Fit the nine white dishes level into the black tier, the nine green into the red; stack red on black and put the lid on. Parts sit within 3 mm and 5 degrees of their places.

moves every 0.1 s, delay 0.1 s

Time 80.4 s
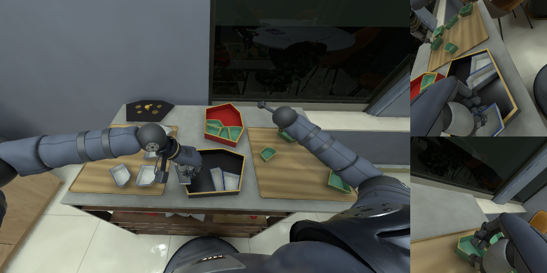C550 R594623363520596517576474559013t515533624i524561625m506561625r490540566l479539560e616595276 L490622303487599497404487476000t515461624i524448625m506447625r490458557l478458552e397562279 E484549

R506503498 L507500494
hold
L499500500500500499500t503487495r500499499l500500499
hold
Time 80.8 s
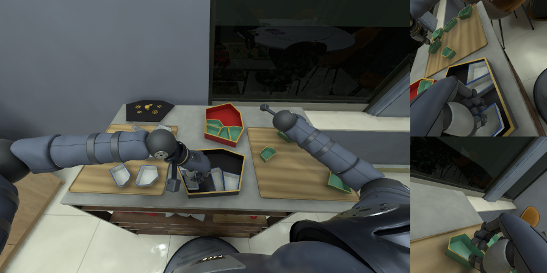C550 R597624362523596517578471556013t515533624i524561625m506561625r490540566l479539560e616595276 L493623301488599497404487476000t515461624i524448625m506447625r490458556l478458551e399563280 E484549

hold
R500502500e501498501 L501503501500499500500
R499506501e500499501 L501509501499497500500
R499510501 L501514501499497500500
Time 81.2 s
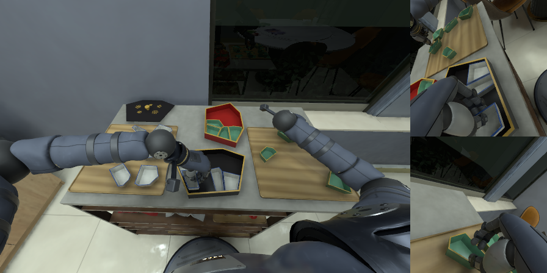C550 R597625362523596517578471556013t515533624i524561625m506561625r490540566l479539560e616595276 L494624301488599497404488475000t516461624i524448625m506447625r490457556l478458551e399564280 E484549

R500513500 L500518500
R500514500 L500518500
R500513500 L500515499
R500511499 L499511499
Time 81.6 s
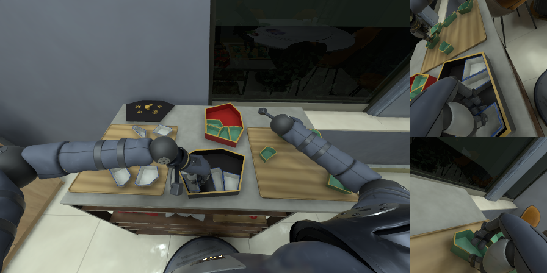C550 R597631362523596517578471556013t515533624i524561625m506561625r490540566l479539560e615597275 L494631301488599496405488473000t516461624i524448625m506447625r490457556l478458551e399569279 E484549

R500509499 L499509499e499503499
R500507500 L499506500e498501499
R500505500 L499503500e500500500
L499502500
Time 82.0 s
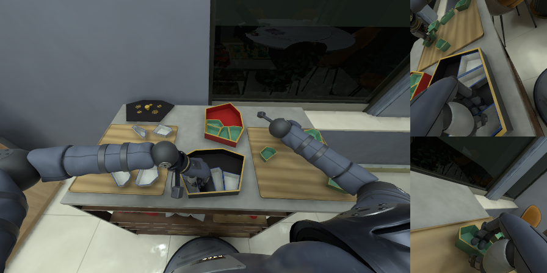C550 R597634362523596517578471556013t515533624i524561625m506561625r490540566l479539560e615598275 L493635301488599496405488473000t516461624i524448625m506447625r490457556l478458551e399569279 E484549

hold
hold
Rt500504500i500496500m500496500 Lt501491497i498505498m500504498
Lt500497499i500501499m500501499
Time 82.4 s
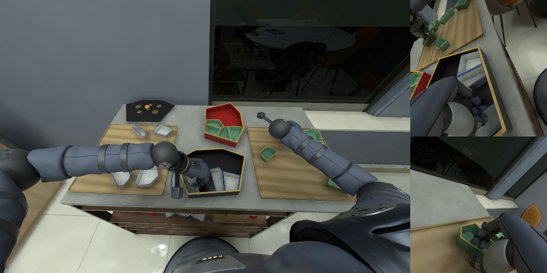C550 R597635362523596517578471556011t515534624i524560625m506560625r490540566l479539560e615598274 L493635301488599496405488473000t516461624i524447625m506447625r490457556l478458551e399569279 E484549

Rt500504500i500495500m500496500 Lt500501500i500499500m500499500
Rt500503500i500495500m500496500 Lt500502500i500498500m500498500
Rt500503500i500495500m500496500 Lt500503500i500497500m500497500
Rt500503500i500495500m500495500 Lt500504500i500495500m500495500
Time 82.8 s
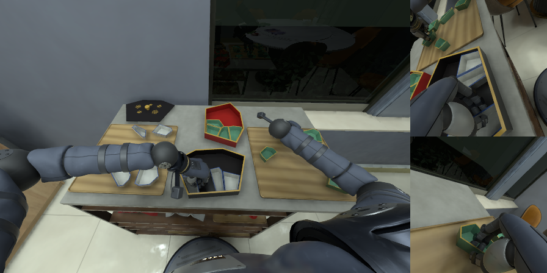C550 R597635362523596517578471556002t515538624i524554626m506555625r490540566l479539560e615598274 L493635301488599496405488473003t516463624i524445625m507445625r490457556l478458551e399569279 E484549

Rt500501500i500499500m499500500 Lt500504500i500494500m500494500r500501502l500501501
Rt500506498i499497499m500498499r500500499l500500499 Lr500502506l501502505
Rt501512495i498495497m500496497r500500497l501500497 Lr500501505l501502504
Rt501514495i498493497m500494497 Lr500503504l501501506
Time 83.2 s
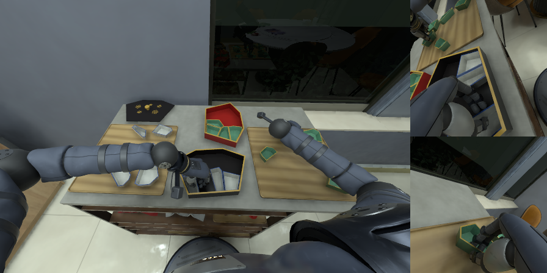C550 R597635362523596517578471556000t515539624i524553626m506554625r490540565l479539558e615598274 L493635301488599496405488473013t515467624i524439625m507439625r490459561l478460555e399569279 E484549

R500498500t501512495r500500497l501501497 L500498500r500502504
R500489500t502512496i498493497m499494497r500500497 L500491500l500500504
R499479500r500500497l500500498 L500483499
R496473501500501500500r500500497l500500498 L497479499501501500500r500499501
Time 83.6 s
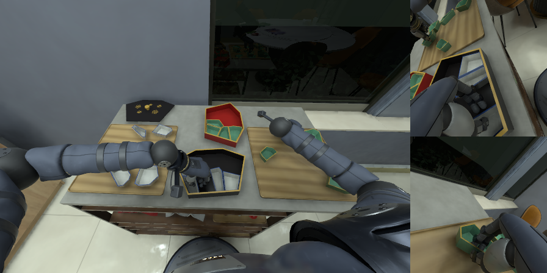C550 R597630362523596517578471556000t515540624i523553625m506554625r490540561l479540555e615597275 L493631301488599496405488473013t516467624i524439625m507439625r490461565l478461559e399567279 E484549

R491473503500502500500 L492478500501502500500r500499501
R479479509500503500500r500501497l500501498 L483481500502506501500r500499501
R466488514500505500500 L474486500504510502500
R455495518500506499500e459514537 L465493500505513503500
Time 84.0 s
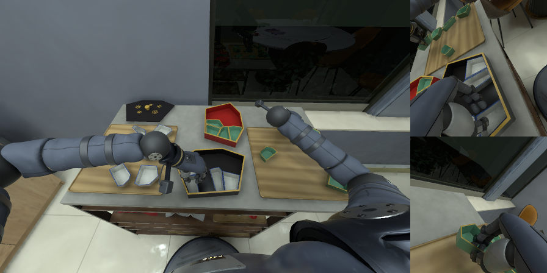C550 R588621366524596516581472552000t515540624i523553625m506554625r490541558l479540553e607599284 L486623301487599501403487481013t516467624i524439625m507439625r490460566l478460560e393562276 E484549

R451498519500506499500r499501499l500501498e454511537 L461498499505515503500
R456498518500505500500e449517527 L466500499505513502500
R464499514500505500500e441526514 L473500499504510502500
R468501512500505500500t501512496r500501499e441524508 L475500499504510502500
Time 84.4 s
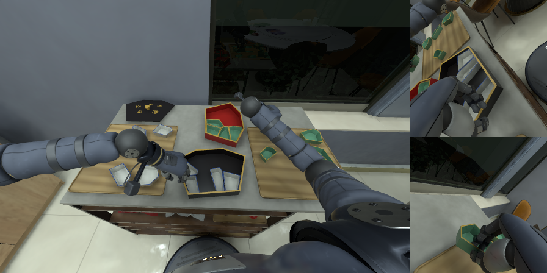C550 R570621373525596513585471545000t515540624i523553625m506554625r490542557l478541551e585607296 L472622301484598511401484499013t516467624i524439625m507439625r490460566l478460560e384559267 E484549

R462501515500505500500e439514511 L469500499505512502500
R453500518501506500500e434504516 L462500499506514502500
R447499520501507499500e430496516 L458500499506515501500
R447499520501507499500e436485517 L457501499507516501500
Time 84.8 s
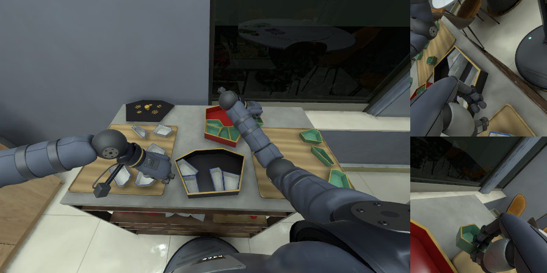C550 R550621380526596511589471537000t515540624i523553625m506554625r490542556l478541551e556610302 L456622301486596523403481517013t516467624i524439625m507439625r490460566l478460560e375558255 E484549

R455500517500506500500e451479516 L458501499507516501500
R465500514500505500500 L459500499507516500500
R480500508 L459500499507516500500
R492499503 L458501500507516500500
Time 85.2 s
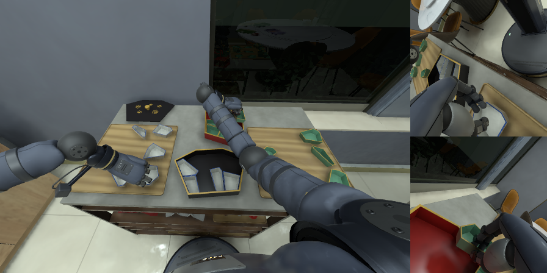C550 R534621386528596508591471530000t515540624i523553625m506554625r490542556l478541551e539601307 L438622301493593536410478537013t516467624i524439625m507439625r490460566l478460560e368558239 E484549

L464503500505514500500
L472506500504511499500e495498483
L483505500503506500500
R501500500 L494502500501502500500
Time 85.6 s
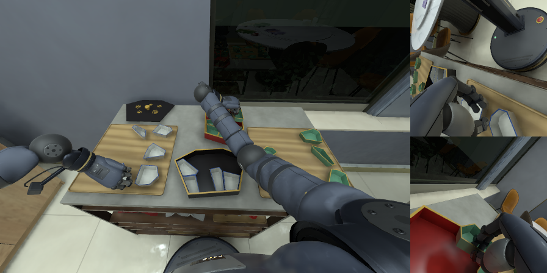C550 R534621387528596509591471530000t515540624i523553625m506554625r490542556l478541551e539601308 L425624301500590543417476550013t516467624i524439625m507439625r490460566l478460560e365557231 E484549

hold
hold
R499506501501501498500 L500504501
R497512502502502496500 L499508501
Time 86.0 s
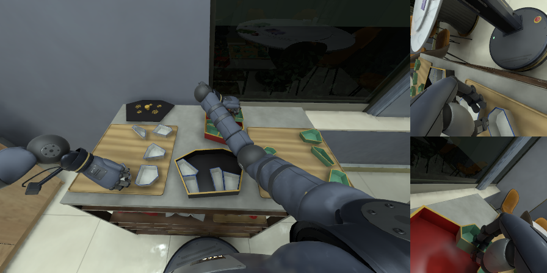C550 R534622387529595509591470529000t515540624i523553625m506554625r490542556l478541551e538601308 L425625301500590543417476550013t516467624i524439625m507439625r490460566l478460560e365558231 E484549

R497517501 L499512501500501500500
R499518501 L500514500
R501517500 L501514499
R501514499 L501512499
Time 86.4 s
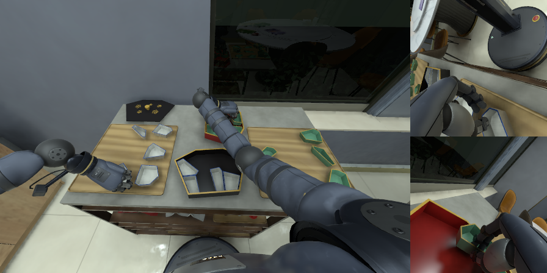C550 R534629387531595510590467528000t515540624i523553625m506554625r490542556l478541551e537602306 L425630301501590543417476551013t516467624i524439625m507439625r490460566l478460560e366560232 E484549

R501511499 L500510500
R501508499 L500508500
R500505499 L500506500
R500503500 L500504500
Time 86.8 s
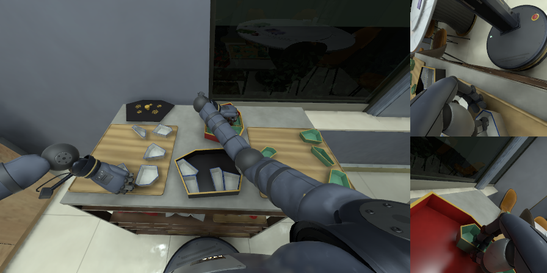C550 R534633387531595510590468528000t515540624i523553625m506554625r490542556l478541551e537604305 L425634301501590543417476551013t516467624i524439625m507439625r490460566l478460560e366561233 E484549

hold
R500500500
Rt501509497i499495499m500495498 Lt499497500i500503500m500504500
Rt500503499i500498499m500498499 Li500504500
Rt500499500i500501500m500501500 Lt500497500i500504500m500505500
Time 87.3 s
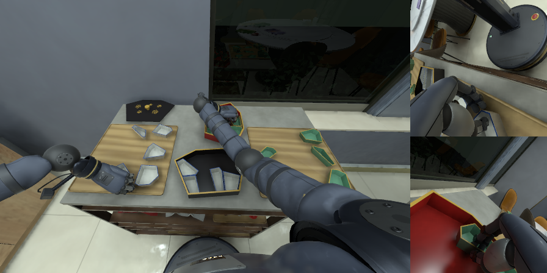C550 R534633387531595510590468528000t515540624i523553626m506554625r490542556l478541551e537604305 L425635301501590543417476551010t515466624i524441625m507441625r490460566l478460560e366561233 E484549

Rt500498500i500502500m500502500 Lt500497500i500505500m500505500
Rt500497500i500503500m500503500 Lt500497500i500505500m500505500
Rt500496500i500504500m500504500 Lt500497500i500505500m500505500
Rt500495500i500506500m500505500r500500503l500500503 Lt500497500i500504500
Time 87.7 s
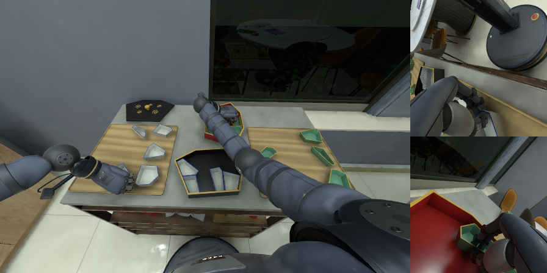C550 R534633387531595510590468528005t515537624i523556625m506557625r490542556l478541551e537604305 L425635301501590543417476551001t515463624i524446626m507446625r490460566l478460560e366561233 E484549

Rr500499504l500499503 Lt501496499i499502499m499502499
Rr500500505l501498506 Lt501490496i498503498m499503497r500500497l501500498
Rr500500504l500499503 Lt502486494i498505497m499505496
Rr500500503 Lt501487495r500500497l501500497
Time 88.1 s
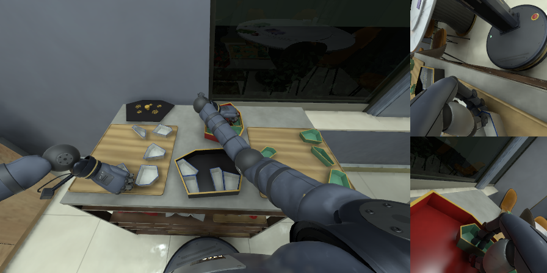C550 R534633387531595510590468528013t514533624i523561626m506561625r490542561l478540556e537604305 L425635301501590543417476551000t515461624i523447625m506447625r490460564l479460559e366561233 E484549

Rr500500502l500500502 Li499507497m500507497r500500497
Rr500500502 Ll500500498
Lr500500497l500500498
Rr500499501l501500501
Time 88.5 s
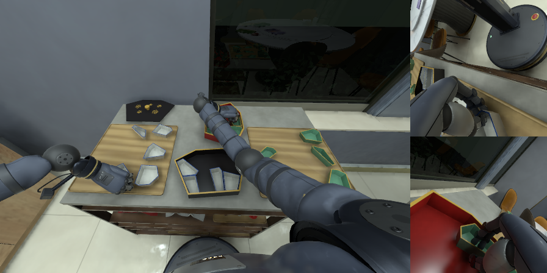C550 R534633387531595510590468528014t515533624i523561626m506561625r490542564l478540558e537604305 L425635301501590543417476551000t515461623i524448625m507448625r490460561l479460556e366561233 E484549

R500499500r500499501l501500501 L501498500i498506498m499506497r500499497l500499498
R500492500 L501489499
R501483499r500499501l500499501 L500478499r500499498l500499498
R504478498499501500500 L501471500500498501500
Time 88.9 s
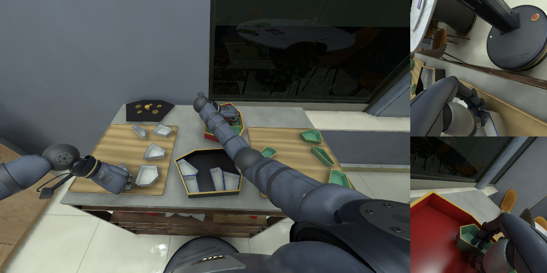C550 R534631387531595510590468528014t515533624i523561626m506561625r490541565l479540559e537603306 L425631301501590543417476551000t515461623i523447625m507448625r490459558l478459553e366560232 E484549

R508478496 L503470501500496501500r499499499l500499498
R519483492497501501500 L508480501500493500500
R531491486495502503500e520512494 L512491502500489500500e500494503
R540496481494503504500e517518487 L517497503500485500500r500499499
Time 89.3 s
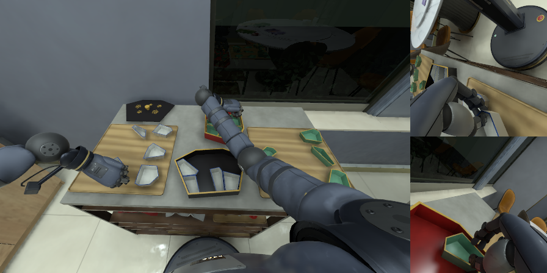C550 R540623384530595506591470528014t515533624i523561626m506561625r490540566l478539560e543605305 L427621301497590543413476544000t515461623i523447625m507448625r490458557l478458551e366557232 E484549

R546499478494503504500e512520482 L519499504500482500500
R549500477494503504500e511518482 L519499504501482500500
R549500477493504504500e512515485 L519499503501482500500
R549500477493504504500e513512488 L520500503500481500500
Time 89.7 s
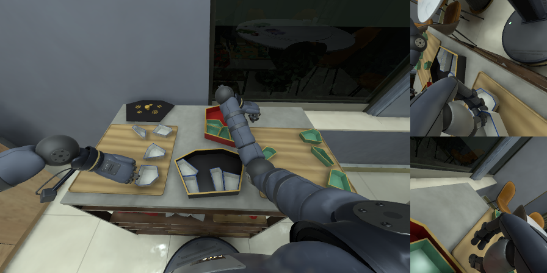C550 R560623374523597496594479526014t515533624i523561626m506561625r490540566l478539560e548613298 L435621303485590541405475520000t515461623i523447625m507448625r490458556l478458551e366556236 E484549

R549500477493503504500e513510489 L520500504500481499500
R549500477493503504500e514508491 L519500504500481499500
R549500477493504504500e516506493 L519500503500481500500
R548500477494504504500e517504495 L519500503500481500500
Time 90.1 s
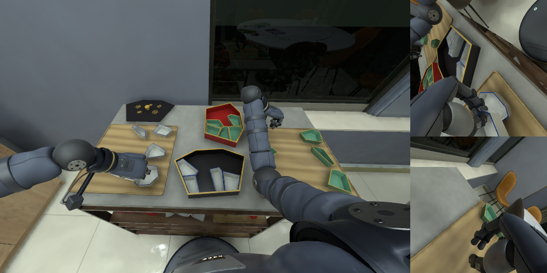C550 R581622364515598485597488523014t515533624i523561626m506561625r490540566l478539560e555617294 L443621305475590535403476492000t515461623i523447625m507448625r490458556l478458551e369557244 E484549

R548500478494503505500e518502496 L519499504500481500500
R549500477493503505500e513500498 L519499504500481500500
R549499477494503504500e505498502 L519500505501481500500
R548500477494503504500e504496504 L519500504500481500500
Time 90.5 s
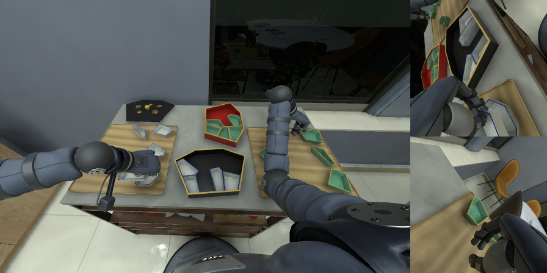C550 R602622353507597475598498518014t515533624i523561626m506561625r490540566l478539560e560617293 L451621306466590526409476465000t515461623i523447625m507448625r490458556l478458551e375560255 E484549

R548500477494503505500e505493508 L519500504500481500500
R548500477494504505500e504490512 L519500505500481500500
R547501478494503504500e503488515 L519500504500481500500
R540504481494502503500e502487514 L518499504500482501500
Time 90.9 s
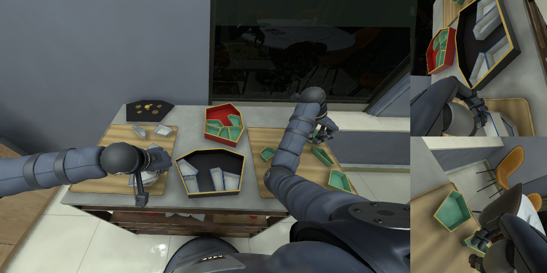C550 R623622343497594467599507513014t515533624i523561626m506561625r490540566l478539560e562613298 L459621308460590515423476441000t515461623i523447625m507448625r490458556l478458551e384564266 E484549

R530506485496502502500e501489512 L518499505500482501500
R516505492498501501500e500494507 L518500505500481500500
R505502498 L518500505501481500500
L518500504501482500500
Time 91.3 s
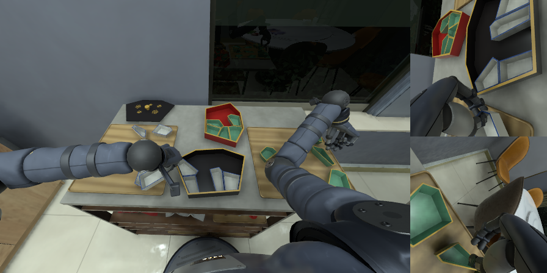C550 R634624337493592462599512511014t515533624i523561626m506561625r490540566l478539560e562610301 L466621310457590503443476421000t515461623i523447625m507448625r490458556l478458551e395566277 E484549

L518500504500482500500
L518500504500481500500
L518500504500481501500
L518500505500482501500
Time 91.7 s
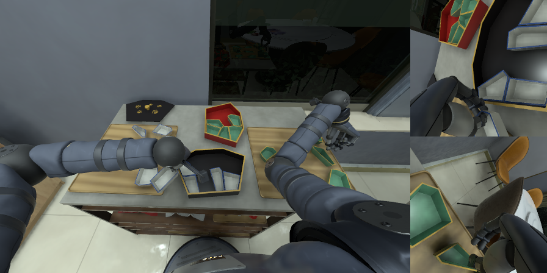C550 R634624337494592462599511511014t515533624i523561626m506561625r490540566l478539560e562610301 L474621311458590491468476408000t515461623i523447625m507448625r490458556l478458551e408570284 E484549

L518499505500482500500e528499513
L517499504500482500500e528487514
L517500504500482500500e527480514
R500500500 L517500504500481500500e529478513
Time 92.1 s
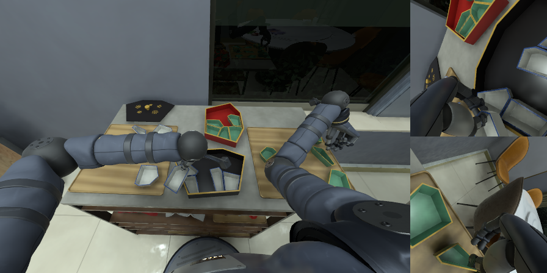C550 R634625337494592462599511511014t515533624i523561626m506561625r490540566l478539560e562610301 L482621313462590480494476403000t515461623i523447625m507448625r490458556l478458551e421566290 E484549

L517499505500481500500e529479511
L517499505500482500500e529490508
L517500504500482500500
L517500504500482500500
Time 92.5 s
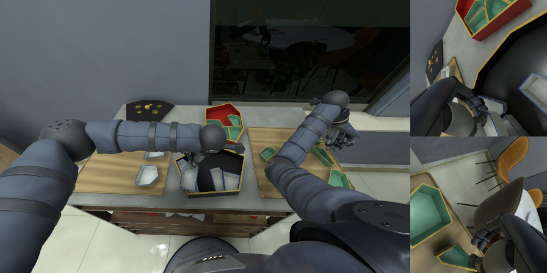C550 R634624338494592462599511511014t515533624i523561626m506561625r490540566l478539560e562610301 L490621315469590470522476405000t515461623i523447625m507448625r490458556l478458551e432562294 E484549

L516500504500482500500e526500503
L514501503500485500500e522499502
L511501502501488500500t500488496r500499500e517501501
L506502501e509503500
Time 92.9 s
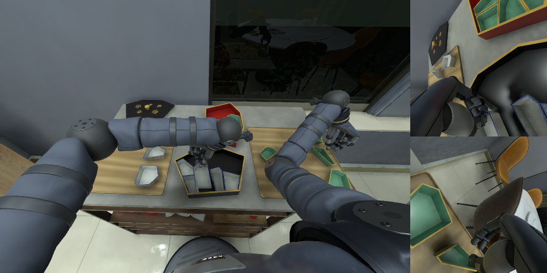C550 R634624338494592462599511511014t515533624i523561626m506561625r490540566l478539560e562610301 L497621316477590463545476414000t515461623i523447625m507448625r490458556l478458551e442562294 E484549

L501501501500498500500
hold
hold
R499504500 L499505501498502500500
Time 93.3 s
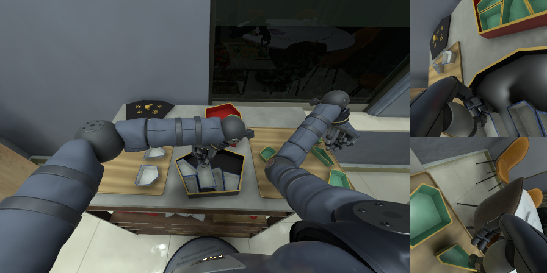C550 R634624338494592462599511511014t515533624i523561626m506561625r490540566l478539560e562610301 L498622316478590462548476416000t515461624i523448625m507448625r490457556l478458551e443563294 E484549

R499508500 L498512502497504500500
R499511500 L499517501497503499500
R500513500 L500519500
R500513500 L500518500500500500500
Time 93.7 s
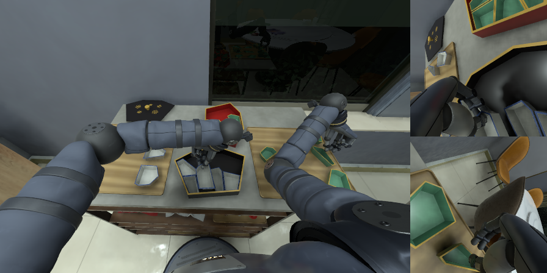C550 R634628338494592462599511511014t515533624i523561626m506561625r490540566l478539560e561612300 L498628317478589460545473415000t515461624i523448625m507448625r490457556l478458551e443567294 E484549

R500512500 L500515499e500513497
R500510499 L500511499e500514497
R499508499 L500508499e500512497
R499506500 L500505499
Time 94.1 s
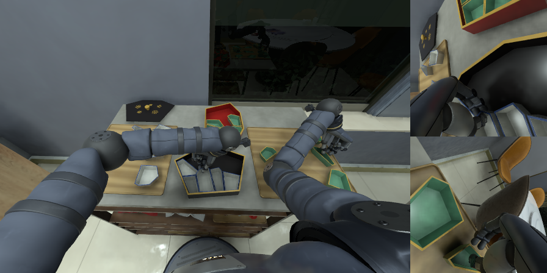C550 R634633337494592462599511511014t515533624i523561626m506561625r490540566l478539560e561613298 L498634317477589460545473415000t515461624i523448625m507448625r490457556l478458551e443572293 E484549

R500503500 L500503499
R500501500
R500500500
Rt500504500i500494500m500495500 L499500500t500494498i500503499m499503499
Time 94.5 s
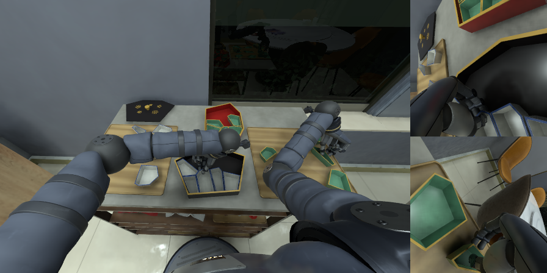C550 R634635338494592462599511511014t515533624i523561626m506561625r490540566l478539560e561613298 L498635316477589460545473415000t515461624i523448625m507448625r490457556l478458551e443573292 E484549

Lt501500500i500501500m500501500
Ri500494499m500495500 L500500500t500501500i500498500m500499500
Rt500503500i500494499m500495500 Lt500502500i500497500m500497500
Rt500503500i500495500m500495500 Lt500503500i500496500m500496500
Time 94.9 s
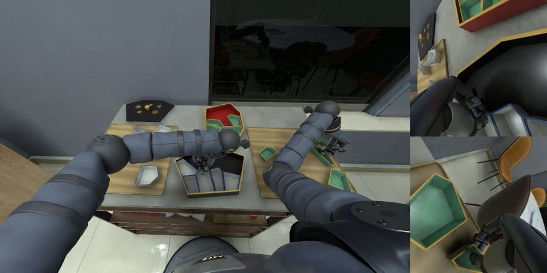C550 R634635338494592462599511511003t515537624i523554625m506555625r490540566l478539560e561613298 L498635316477589460545473415002t515463624i524446625m507446625r490457556l478458551e443573292 E484549

Rt500503500m500496500 Lt500505500i500494500m500493500r500501502l500501501
Ri500500499m500499499 Lt500503500i500495500r500500504l500500503
Rt501508497i499498498m500497498r500500498l501501498 Li500496500r500501504l500501503
Rt502513495i499495498m499495497r500500497 Lr500501503l501503504
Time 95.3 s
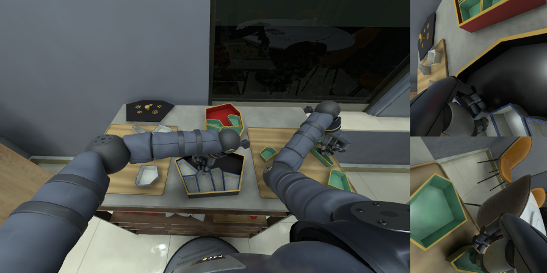C550 R634635338494592462599511511000t515538624i524553625m506553625r490540565l479539559e561613298 L498635316477589460545473415012t515467624i524440625m507439625r490458560l478459554e443573292 E484549

Rt502513495i499494498m499494497r500500497l501500497 Lr500503504l501502504
Ri498492498m499493497r500500497l501500497 Lr500502504l501501504
Ri498493497r500500497 Lr500501504
Ri498493497r500500497l500500498
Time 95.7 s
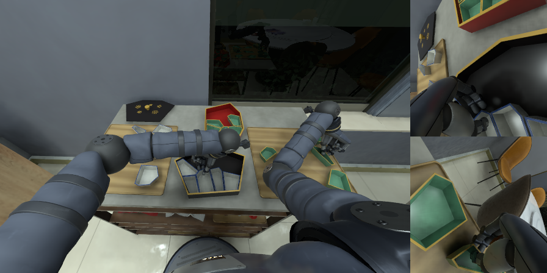C550 R634635338494592462599511511000t515539624i523552625m506552625r490540561l479539555e561613298 L498635316477589460545473415013t515467624i524439625m507439625r490460565l479461559e443573292 E484549

Rr500500497l500500498 Ll500500501
hold
R500494500r500501498l500501498 L500495500
R500485500 L500487500
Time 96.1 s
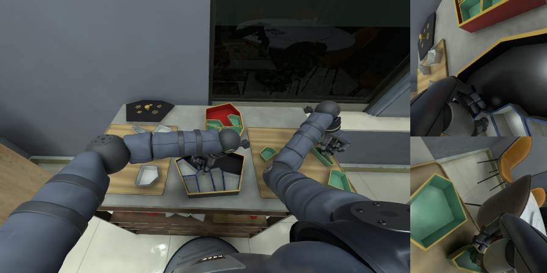C550 R634634338494592462599511511000t515539624i523552625m506552625r490540558l479540553e561613298 L498634316477589460545473415013t515467624i524439625m507439625r490460566l478461559e443572292 E484549

R499477501 L498481500500501500500
R498472502500499500500t501513496r499501499l500501499 L497478501500502500500
R495475506500495500500 L492479504501504499500
R491482512500490500500 L485482508502508497500
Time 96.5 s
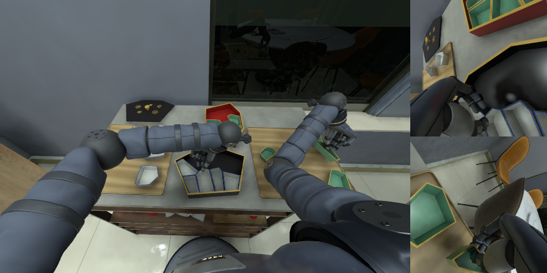C550 R633624339495592462598511514000t515539624i523552625m506552625r490541557l478541552e561610301 L496626317476589462542474413013t515467624i524439625m507439625r490460566l478461559e440568294 E484549

R486490518500486500500r500501499l500501499 L478488511503512495500
R483496522500484500500 L472495514503515494500
R481499523500482500500 L469499516503517494500
R481500524500481500500 L469500517503517494500
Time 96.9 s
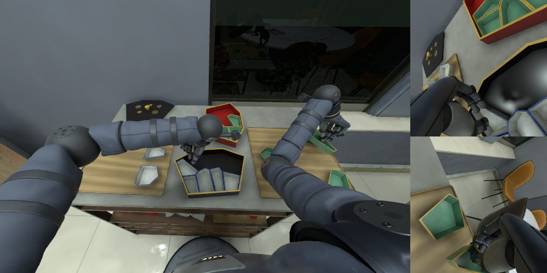C550 R626621348504592462592511537000t515539624i523552625m506552625r490542556l478542551e558610302 L485623324477593471520475405013t515467624i524439625m507439625r490460566l478461559e424565291 E484549

R482500523500481500500 L470500516502517493500e457494486
R482500522500481501500 L470500515502517493500e459494484
R481500521500481500500 L469499516502516493500
R481499520501482500500 L469499516501516493500
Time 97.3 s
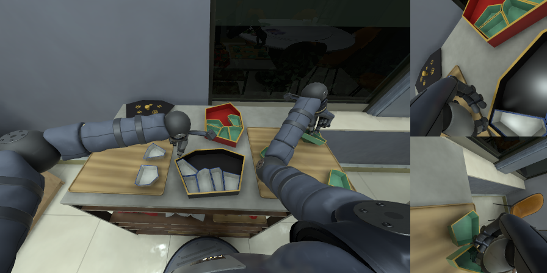C550 R619621358515592464578511562000t515539624i523552625m506552625r490542556l478542551e554610302 L472622331480596479493478403013t515467624i524439625m507439625r490460566l478461559e406562284 E484549

R480500520501482501500 L469500516500517493500
R481500520501481500500 L469500517500517493500
R481500519500481500500e500503496 L469499517500516492500
R481500518500482500500e510505494 L469500517500516492500
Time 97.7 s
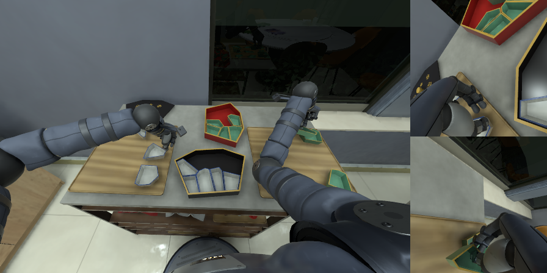C550 R610621367525592470557511581000t515539624i523552625m506552625r490542556l478542551e552611301 L458622338485598484466480408013t515467624i524439625m507439625r490460566l478461559e393563275 E484549

R482500517500482500500e518507492 L472502515499515494500
R482500517500481501500e521506492 L477505513499513495500
R481500517500481501500e517504495 L485505509500509497500
R481500516500481501500
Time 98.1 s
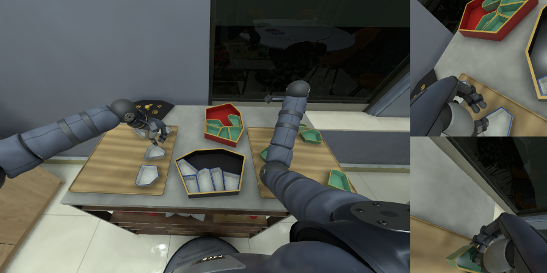C550 R602621375532592478532512594000t515539624i523552625m506552625r490542556l478542551e560613298 L448624344490598485448482417013t515467624i524439625m507439625r490460566l478461559e388565271 E484549

R481500515501481501500 L498501500
R481499514501482501500
R485500511500486500500
R493500505500493500500
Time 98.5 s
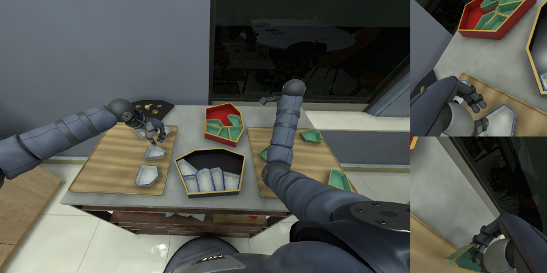C550 R594621381537592487507512599000t515539624i523552625m506552625r490542556l478542551e560613299 L448624344490598485447482417013t515467624i524439625m507439625r490460566l478461559e388565271 E484549

hold
hold
hold
R491500506500492500500
